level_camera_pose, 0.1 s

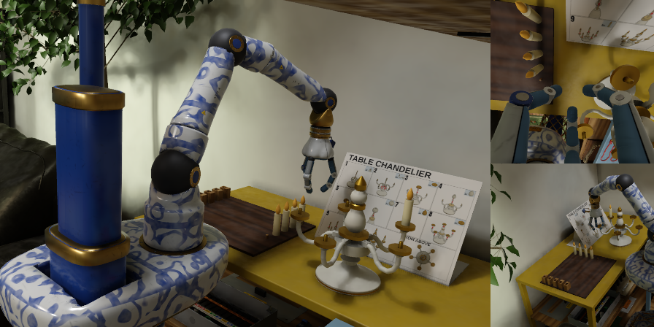R 231 386 1307, 0 100 0, 44 0 -90, 38, tips 0 -27 146, 23 14 146, -23 14 147. Base. Camera 582, 2 25 97, 100 -7 0
R558597577500600500544500410038t500500500i500500500m500500500 B500500500

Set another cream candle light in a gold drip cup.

R548602584499600500554501416038
